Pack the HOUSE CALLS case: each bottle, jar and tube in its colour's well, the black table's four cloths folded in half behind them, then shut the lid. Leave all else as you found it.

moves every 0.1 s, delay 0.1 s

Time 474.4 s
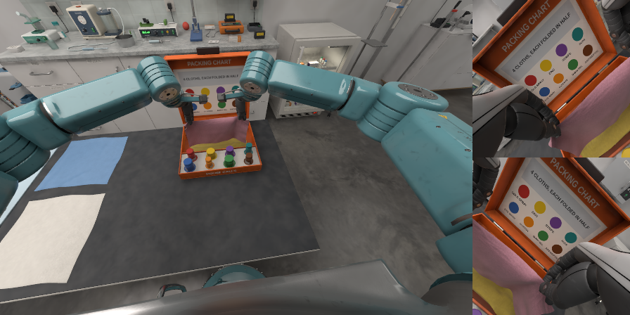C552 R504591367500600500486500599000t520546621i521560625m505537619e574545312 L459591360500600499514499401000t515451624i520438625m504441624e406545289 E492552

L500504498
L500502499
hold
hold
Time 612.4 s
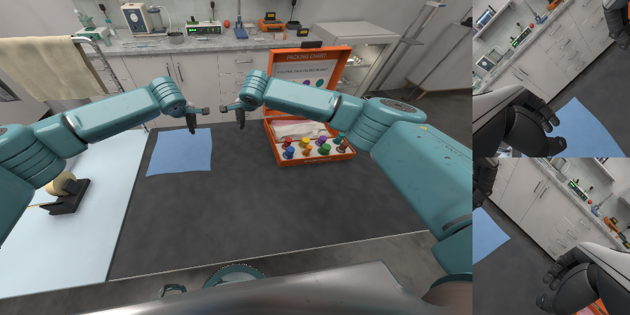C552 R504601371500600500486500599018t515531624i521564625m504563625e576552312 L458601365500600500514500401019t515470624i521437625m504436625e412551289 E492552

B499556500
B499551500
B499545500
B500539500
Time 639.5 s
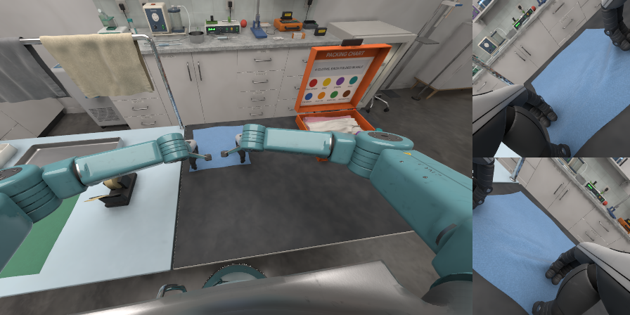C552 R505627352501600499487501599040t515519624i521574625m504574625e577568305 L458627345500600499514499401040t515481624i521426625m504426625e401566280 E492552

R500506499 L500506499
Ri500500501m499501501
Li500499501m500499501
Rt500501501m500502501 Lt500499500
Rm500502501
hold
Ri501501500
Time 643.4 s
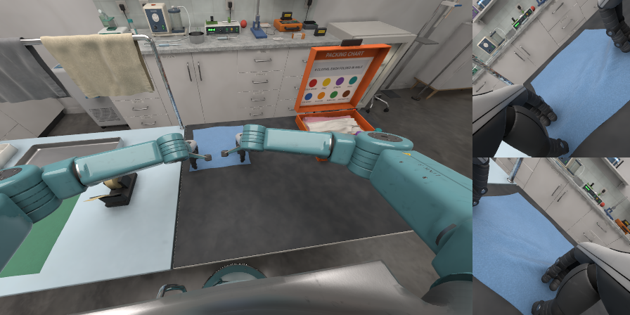C552 R505626354500600501487499599029t516519625i523565628m504562625e577568306 L458626344500600499514499401034t515474626i520426625m505424625e401566280 E492552

Lt502496499
hold
hold
R500502498499499500500t499505500i499510498m500508500
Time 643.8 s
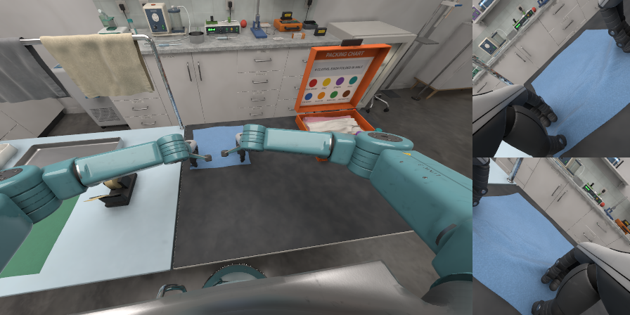C552 R505626354500600501487499599028t516519625i523563628m504562625e577568305 L458627345500600500514500401026t517468624i520427625m505425625e401566280 E492552

R499503496498499500500t499499500i499515496m500513500
R500502497i498518495m500512500 L499506500t500500501
R500499499t500496500i499511498
Rt501496500i499501501m500504500
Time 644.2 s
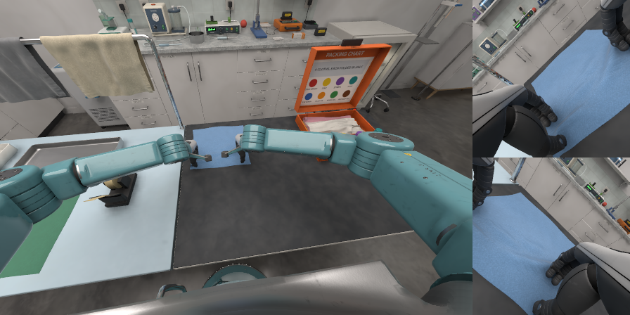C552 R505626352500600499486501599041t515520625i521578624m504574625e577568305 L458626345500600500514500401026t517468624i520427625m505425625e401566280 E492552

Ri500497502m500501500
R499501501t500499500i500496501
R499502501
R500503501
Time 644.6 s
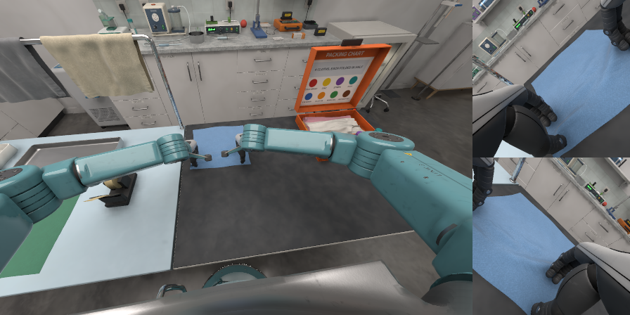C552 R504626352500600499486501599044t515517625i521576625m504576625e577568305 L458626345500600500514500401027t516468625i520426625m505425625e401566280 E492552

R500504501
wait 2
Rt500501499
R500504500
R500505500t500502499
R500506500
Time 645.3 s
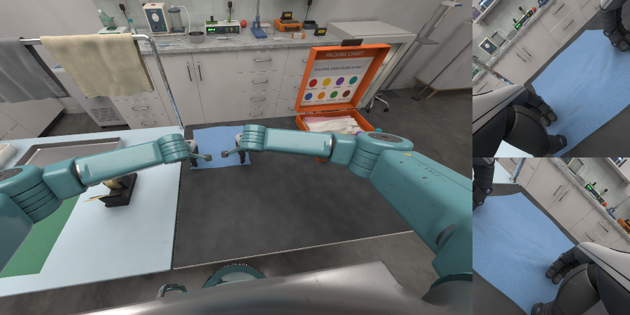C552 R504627353500600499486501599043t515517624i521575625m504575625e577568305 L458626345500600500514500401027t516468625i520426625m505425625e401566280 E492552

hold
R500507500t500502500i501501500
hold
Rt500502501m500501501
Ri501501501m500502501
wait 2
Rt501502500i500501500
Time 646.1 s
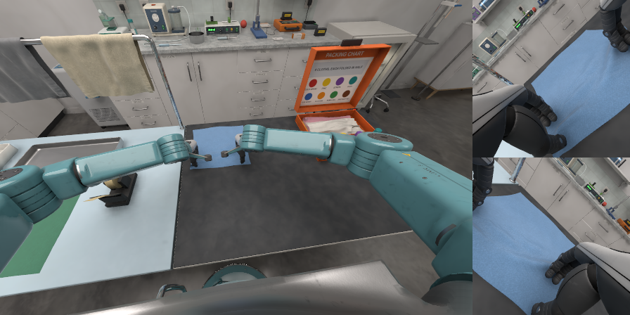C552 R504627353500600500486500599043t515518625i521576625m504575625e577568305 L458626345500600500514500401027t516467625i520426625m505425625e401566280 E492552

hold
Rt501509500
Rt502516500
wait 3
R501508502
hold
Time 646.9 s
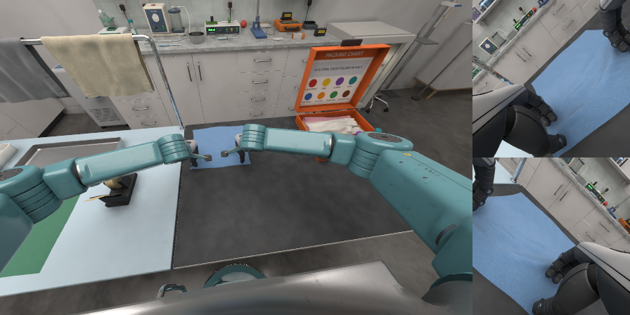C552 R504626352500600498486502599040t514521626i521576626m504577626e577568306 L458626345500600500514500401027t517467625i520426625m505424625e401566280 E492552

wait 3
R500504502500500500500
R501507502
hold
R501507501500500499500
hold
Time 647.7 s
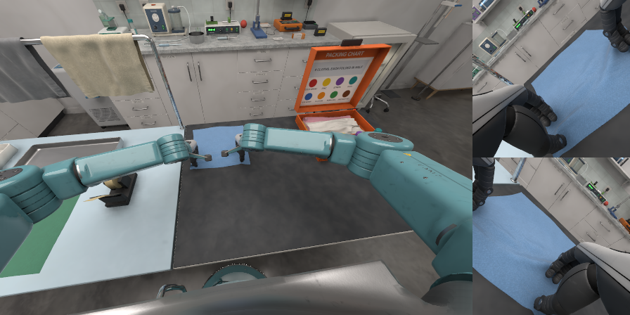C552 R504626353500600498486502599035t515527626i521576626m504577625e577568306 L458626345500600500514500401027t517467625i520426625m505424625e401566280 E492552

hold
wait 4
R501507501499500500500
hold
hold
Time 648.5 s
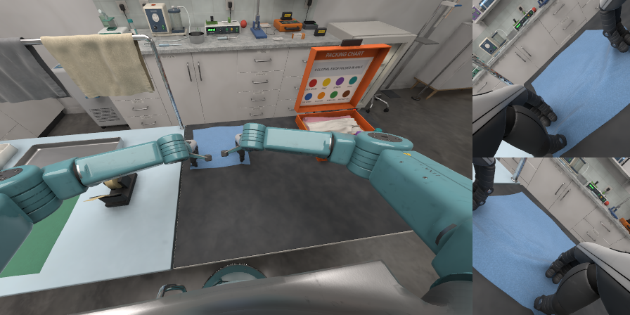C552 R504626353500600498486502599034t516527626i521576625m504577625e577568306 L458626345500600500514500401027t516467625i520426625m505425625e401566280 E492552

hold
Rt502514498
hold
Rt502513498
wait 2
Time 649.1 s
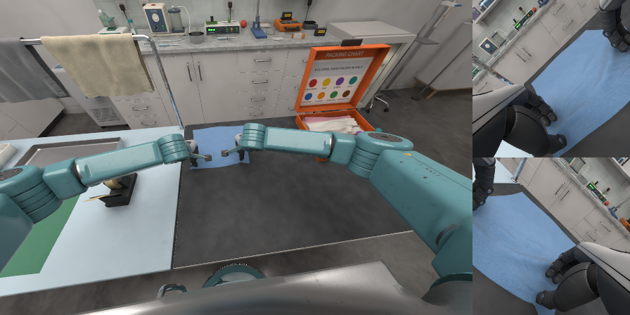C552 R504626353500600498486502599027t517535625i521576625m504577625e577568306 L458626345500600500514500401027t517467625i520426625m505425625e401566280 E492552

hold
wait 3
Rt499500500i500499500m500499500 Lt499500500m499500500
R500506502t498504500i500495500m500495500 L499506501t499496500i501505500m499505500
R500506503 L498506502
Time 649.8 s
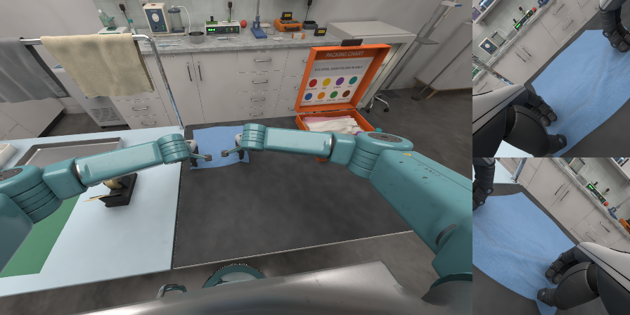C552 R504626353500600498486502599022t517538625i521576625m504576625e577568306 L458626345500600500514500401027t516467625i520426625m505425625e401566280 E492552

R500506503t498501499i500495500m500495500 L498506504t499500500i500505500m500505500
R501506504i500495500m500495500 L498505505t499500499i500505500m500505500
R501506505t499501499i500495500m500495500 L497505505i500505500m500505500
R501505504t499502499i500495500m500495500 L497505504i500505500m500505500
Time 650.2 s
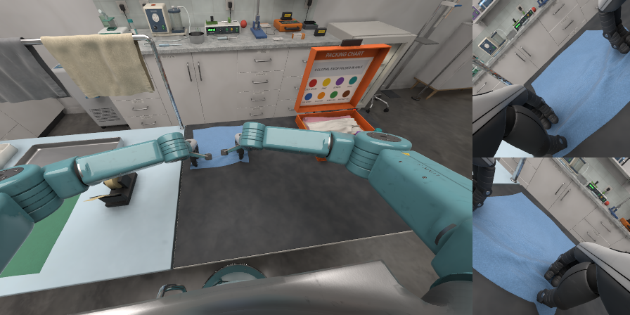C552 R504626354500600498486502599020t516535625i521571625m504570625e576568306 L458626346500600500514500401024t516470625i521432625m504431625e401566280 E492552

R501505504i500495500m500495500 L498505504t499497499i500505500m500505500
R501505505i500494500m500495500 L498505505t499497499i500505500m500505500
R501505504t500503499i500494500m500495500 L497504505i500505500m500505500
R501505504i500494500m500495500 L497505505t499496499i500506500m500505500
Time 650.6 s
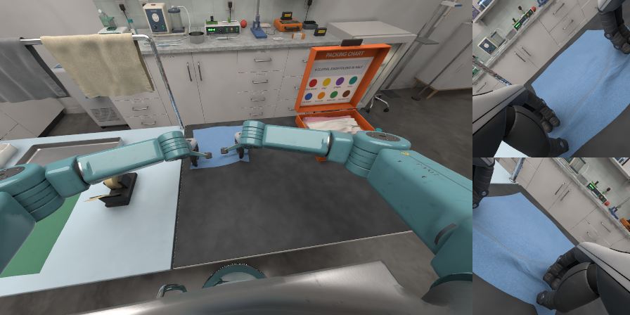C552 R504626355500600498485502599015t515534625i522565626m504563625e576568306 L458626347500600499514499401022t516474625i521438626m504437625e402566281 E492552

R501505504t500502499i499494500m500495500 L497504505i500506500m500505500
R501506504i499494500m500495500 L497504505i500506500m500505500
R501506503i499494500m500495500 L498504505i500507500m500505500
R501505503t500499500i500494500m500495500 L498504505i500507499m500505500
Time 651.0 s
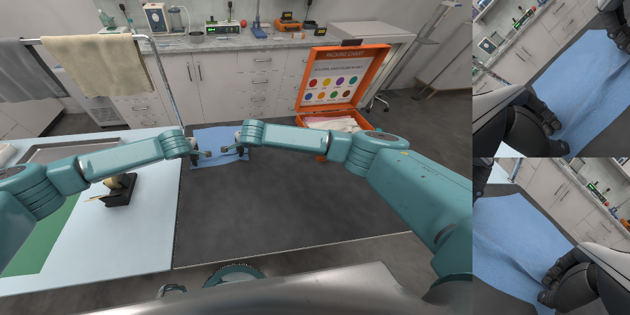C552 R504626357500600498485502599006t515536624i521558626m504557625e575568306 L458626348500600499514499401018t516477626i521445626m504443625e402566281 E492552

R501506503i500493499m500495500 L498504505i500507498m500506500
R501506503i500493499m500495500 L498505505t500493499m500506500
Rt500501500i500494499m500495500 Lm500506500
Rt500508498m500498499 L498504502t501484497i499502499m500502498
